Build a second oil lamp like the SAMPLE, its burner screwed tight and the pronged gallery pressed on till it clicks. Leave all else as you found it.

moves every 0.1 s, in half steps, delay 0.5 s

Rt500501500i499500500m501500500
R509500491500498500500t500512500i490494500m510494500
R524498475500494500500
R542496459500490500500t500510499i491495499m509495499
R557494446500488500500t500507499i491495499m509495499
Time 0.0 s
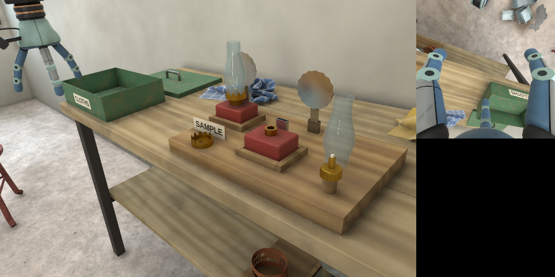C526 R399548432500600500443500582142t500418647i571541647m429541647e386457351

R566494434497486500500t500506500i490495500m510494500
R570492429499486498500t500505500i490494500m510494500
R571494428500486500500t500506500i489494500m511494500
R574494429499486498500t500507500i490494500m510494500
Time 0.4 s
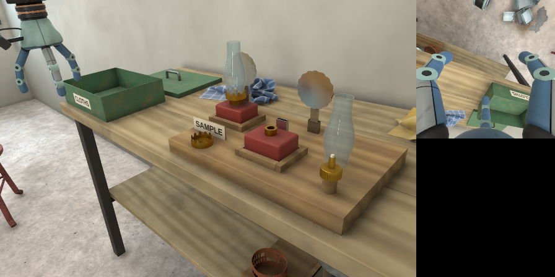C526 R403547429500600501440499580125t500429647i561535647m439535647e386457349

R574494429499486498500t500508500i490494500m510494500
R574492429499486498500t500509500i490494500m510494500
R574492429497486500500t500509500i490494500m510494500
R574494429497486500500t500509500i490494500m510494500
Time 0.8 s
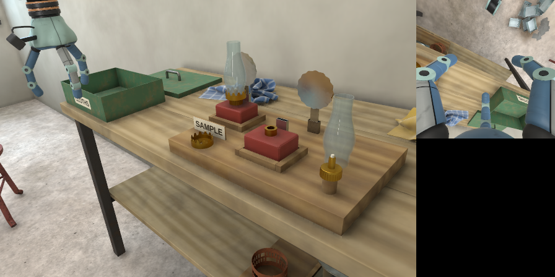C526 R420546412499600501431499572100t500438646i548528647m452528647e384454338

R574494429499486498500t500511500i490494500m510494500
R573494427499486498500t500512500i496497500m505498500
R575494426499484498500t500512500i496497500m504498500
R574494429499484498500i499500500m501500500
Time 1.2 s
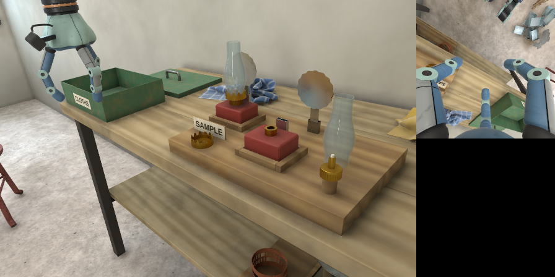C526 R434545399499600501425499566078t500447646i538522647m462522647e383453335

R572494433499486498500t500507498i487493496m513492496
R569494435499486498500t500505500i498499500m501499500
R559496442498488497500t500510498i488493496m512493496
R547498456497490500500t500519493i480489489m520489489
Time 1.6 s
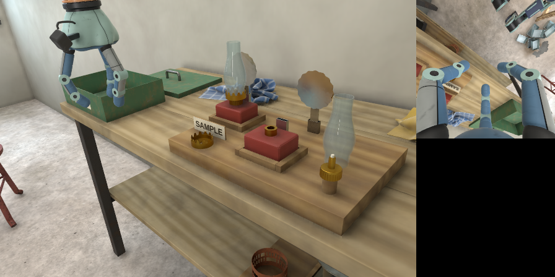C526 R450543383499600501418499557054t500461647i529516647m472516647e383453335

R530498473497494500500t500499501i505503502m495503502
R512500489499498498500i512507505
Rm485509506
Rt500496501
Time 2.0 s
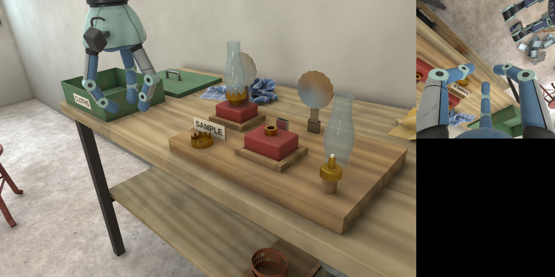C526 R465542368499600501412499548038t500470646i522513645m478513645e387455337

hold
Rm499500500 B504498500
B513493500
B524485500
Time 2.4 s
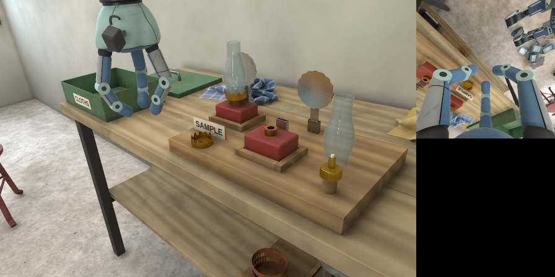C526 R470542363500600500410500544037t500472646i522513646m478513646e391456337

B536478501
R507502500 B544474501
B550471501
B552470501
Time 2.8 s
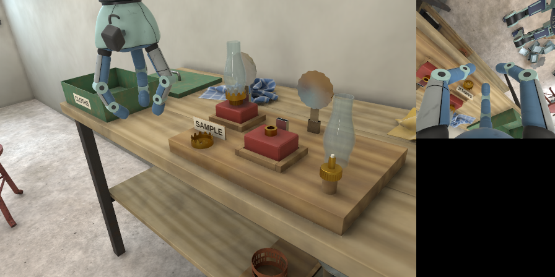C526 R471541363500600500410500544044t500470646i526515647m474515646e391455338

R502500499 B550470501
B545473501
B538478500
B528484500
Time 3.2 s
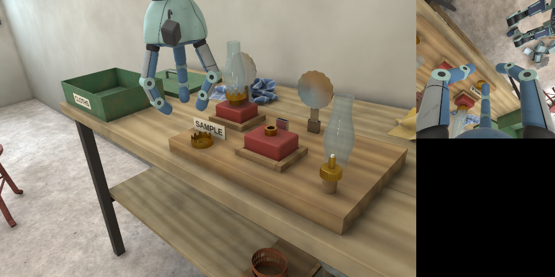C526 R490541365500600500410500544044t500470646i526515647m474515646e408455339

B516490500
hold
hold
hold
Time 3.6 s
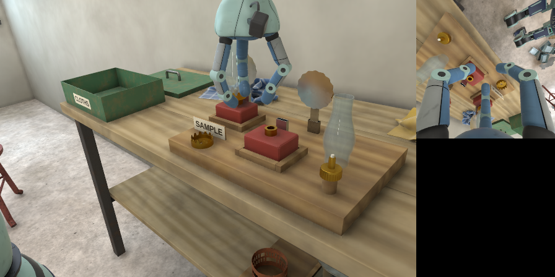C526 R515542367500600500410500544044t500470646i526515647m474515646e433455341

hold
hold
hold
hold
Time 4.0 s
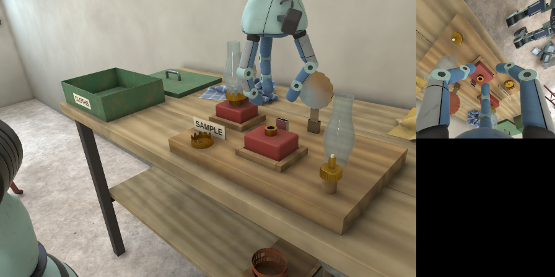C526 R522542367500600500410500544044t500470646i526515647m474515646e443455342

R512510493500494500500
R528520487500488500500
R541530482500484500500
R551536478500480500500
R560542474500478500500
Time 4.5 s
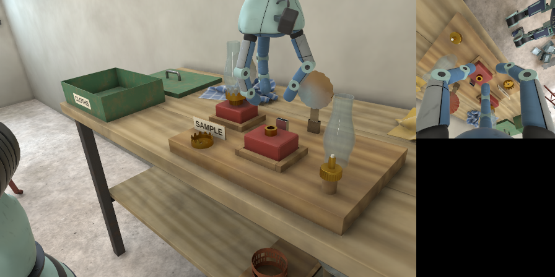C526 R522541367500600500410500544044t500470646i526515647m474515646e442455341

R562548472500478500500
R557546473499478498500
R548540477500480497500
R535532484500482497500
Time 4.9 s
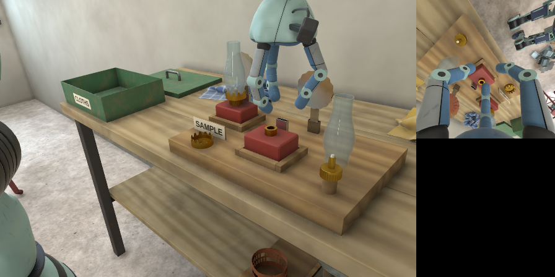C526 R527545365500600500407500537044t500470646i526515647m474515646e447457343

R523524491499486498500
R511512495
R502504499500498500500
hold
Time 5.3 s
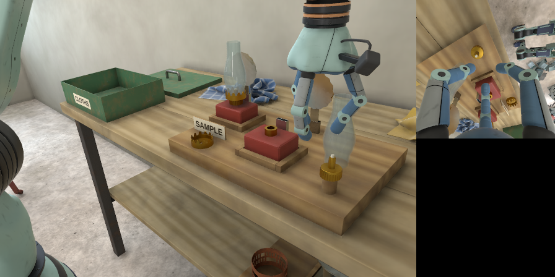C526 R540555359499600500402499520044t500470646i526515647m474515646e460463344

R500500500
R500502500
R499514498
R497526500
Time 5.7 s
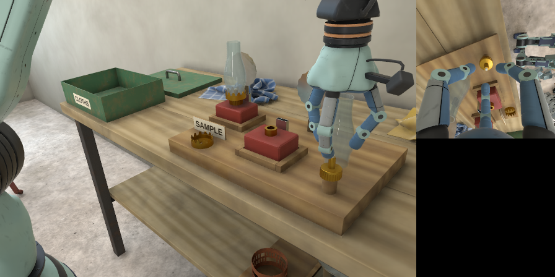C526 R546560357500600500401500511044t500470646i526515647m474515646e466466344

R498532501
R498534501
R499530498
R499524498
R500518500
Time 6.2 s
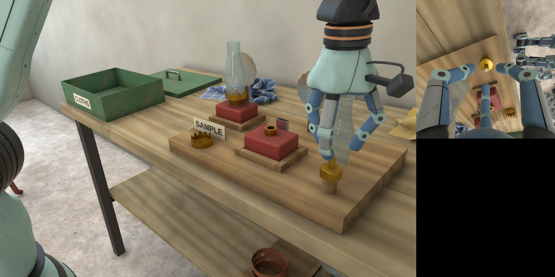C526 R545562357500600500401500510044t500470646i526515647m474515646e467466344

R500512500
hold
hold
hold
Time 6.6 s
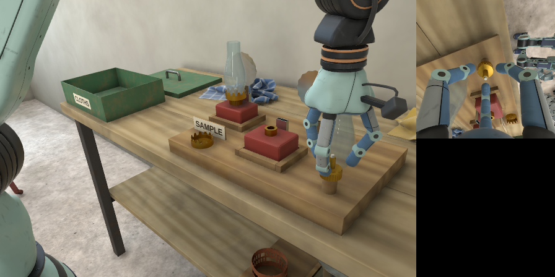C526 R545569357500600500401500510044t500470646i526515647m474515646e469467344

Rt500505500i495497500m504498500
hold
Rt500505500i495497500m504498500
Rt500504500i496498499m504498500
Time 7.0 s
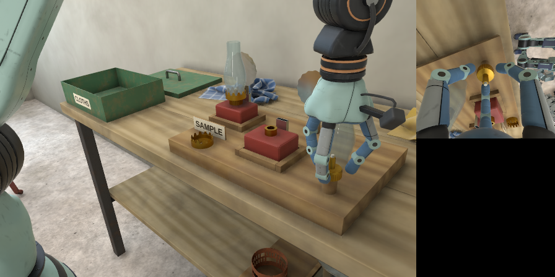C526 R545571357500600500401500510044t500470646i526515647m474515646e470468345

Rt500504499i494497498m505497499
Rt500512495i485491492m514492493
Rt500518491i477486486m523487487
Rm522488488
R500490500t500516493i479488489m520489489
